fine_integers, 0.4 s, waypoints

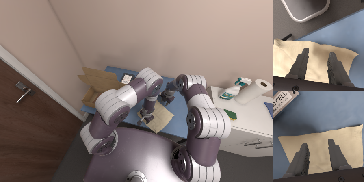R 482 -115 881, -1 0 -100, -58 -82 1, 41. L 300 14 864, 0 0 -100, 58 81 0, 41. Base. Camera 13 17 1672, 55 14 -82, 24 -97 0
48203,-11474,88064,29875,-9525,-161,4080,30033,1391,86424,-9610,-29876,-2,4078,0,0,0

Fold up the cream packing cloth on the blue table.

47508,-11829,83910,29941,-9400,-128,3980,29979,328,83843,-9614,-29893,23,4078,-6,6,0
